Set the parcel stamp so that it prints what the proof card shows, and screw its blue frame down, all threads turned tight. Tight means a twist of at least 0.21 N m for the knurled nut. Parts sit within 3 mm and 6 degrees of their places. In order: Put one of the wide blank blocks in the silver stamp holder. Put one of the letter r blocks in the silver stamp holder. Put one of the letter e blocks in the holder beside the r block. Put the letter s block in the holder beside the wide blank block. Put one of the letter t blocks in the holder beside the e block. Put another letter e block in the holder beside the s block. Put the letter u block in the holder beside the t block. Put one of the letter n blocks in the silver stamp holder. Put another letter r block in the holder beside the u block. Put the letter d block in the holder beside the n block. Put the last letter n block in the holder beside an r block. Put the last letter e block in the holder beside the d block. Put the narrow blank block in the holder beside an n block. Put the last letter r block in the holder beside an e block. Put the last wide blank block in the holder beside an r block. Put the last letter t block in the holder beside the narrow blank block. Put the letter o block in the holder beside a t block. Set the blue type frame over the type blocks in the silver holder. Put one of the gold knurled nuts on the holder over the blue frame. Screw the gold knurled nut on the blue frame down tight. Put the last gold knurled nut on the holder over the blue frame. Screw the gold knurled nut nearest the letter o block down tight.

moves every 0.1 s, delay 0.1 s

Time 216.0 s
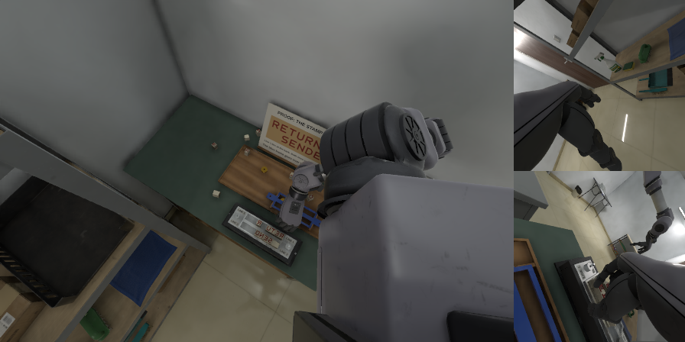C566 R530716301471595489504489401016t515525624i522568625m505544574r489540566l473537559e595614328 L462702173497594466596512526096t515512623i526395624m505394625r484394622l460398603e564639168 E417566

R538502515503467490500
R536502514505468492500
R536503514506468493500
R537503513506468493500
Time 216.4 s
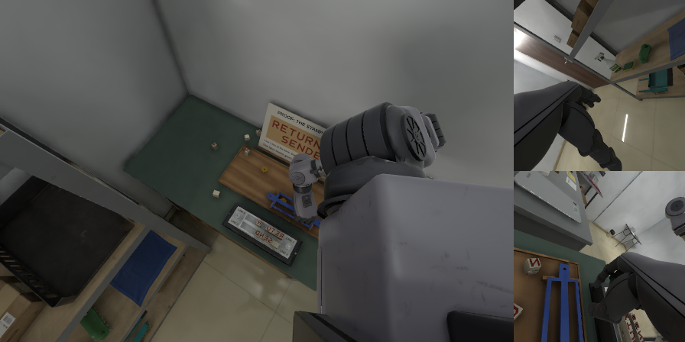C566 R544717307487598485544492410016t515525624i522568625m505544574r489540566l473537559e594615330 L462702173497594466596512526096t515512623i526395624m505394625r484394622l460398603e564639169 E417566

R537502513507468493500
R537502512508469494500
R535503511508471495500
R528507508507477497500
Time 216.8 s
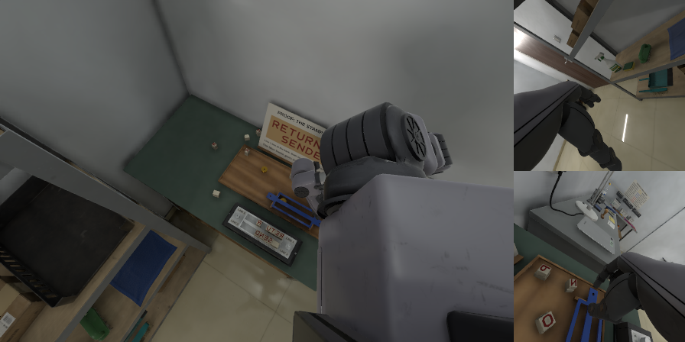C566 R561718313501600492579494439016t515525624i522568625m505544574r489540566l473537559e597619319 L462702173497594466596512526096t515512623i526395624m505394625r484394622l460398603e564639169 E417566

R521511506506483498500
R511512502504490499500
R503511500
R500507499
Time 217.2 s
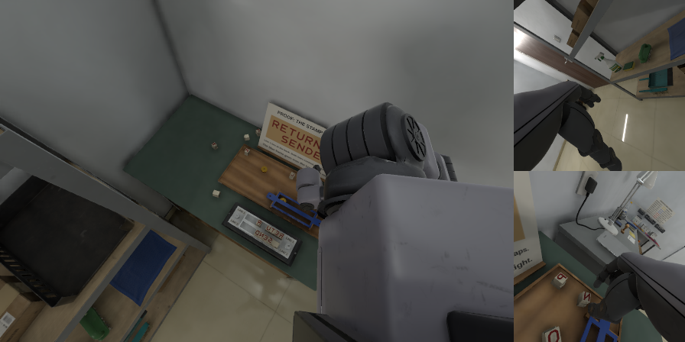C566 R568722315504600499590496457016t515525624i522568625m505544574r489540566l473537559e598622306 L462702173497594466596512526096t515512623i526395624m505394625r484394622l460398603e564639169 E417566

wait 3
R500500500
hold
hold
R504508500
